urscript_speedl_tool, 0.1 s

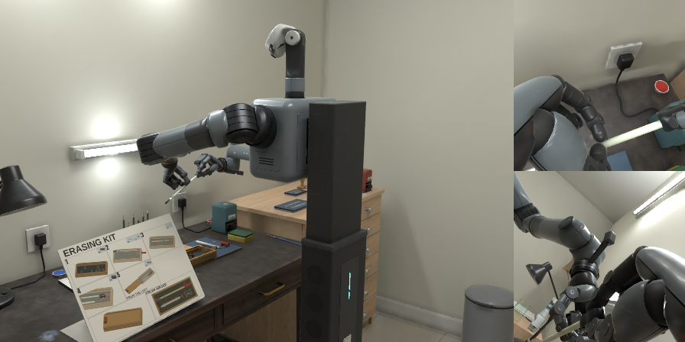R -240 400 2073, -58 46 -67, -28 -89 -38, 0, tips 15 36 123, 24 54 124, 6 44 73, -13 40 64. L -287 446 2013, 64 74 22, 68 -41 -60, 0, tips 17 -35 108, 24 -52 110, 6 -45 63, -14 -43 56. Base. Camera 696, 0 19 98, 100 0 0

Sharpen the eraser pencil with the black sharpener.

speedl(in_tool([-0.003, -0.009, 0.018, -0.01, -0.03, 0.69]), a=5) # right
rq_move(255) # right
set_thumb([0.000, 0.000, 0.000]) # right
set_index([0.000, 0.000, 0.000]) # right
set_middle([0.000, 0.000, -0.009]) # right
set_ring([0.000, 0.000, -0.011]) # right
speedl(in_tool([0.000, 0.000, 0.000, 0.00, 0.00, 0.00]), a=5) # left
rq_move(254) # left
set_thumb([0.000, 0.000, 0.000]) # left
set_index([0.000, 0.000, 0.000]) # left
set_middle([0.000, 0.000, 0.000]) # left
set_ring([0.000, 0.000, 0.000]) # left
set_base([0.000, 0.000, 0.00])
